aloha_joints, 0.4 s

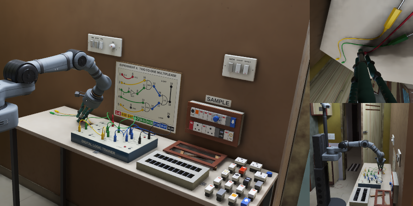R joints 5 2 76 58 26 66 -49, 704 103 26, 4 57 -82, -6 -82 -57, 25. Torso joints 773. Base. Camera -688 -1132 682, 84 46 -28, 49 -87 7
[0.079, 0.035, 1.328, 1.019, 0.448, 1.150, -0.853, 0.20, 0.773, 0.000, 0.000, 0.000]

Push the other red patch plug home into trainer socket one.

[0.079, 0.035, 1.340, 1.012, 0.454, 1.144, -0.857, 0.20, 0.773, 0.000, 0.000, 0.000]
